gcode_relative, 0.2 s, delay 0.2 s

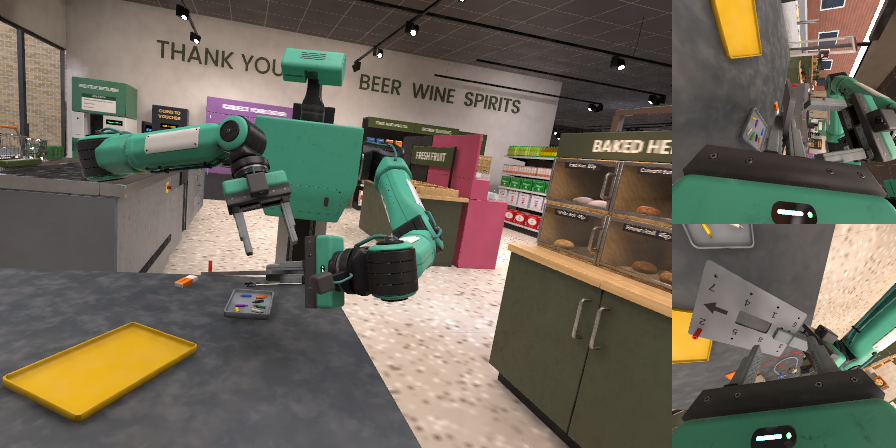R 673 -25 178, 45 38 -81, -29 92 27, 67. L 692 -11 131, -46 -85 -26, -32 -11 94, 6. Camera 1326 49 343, -98 5 -18, 3 99 11

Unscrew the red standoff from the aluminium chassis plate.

T1 G91 G1 X-1.8 Y-7.7 Z-0.9 A7.3 B10.3 C-18.9 S19.7
T2 G91 G1 X0.0 Y0.0 Z0.0 A0.0 B0.0 C0.0 S0.0
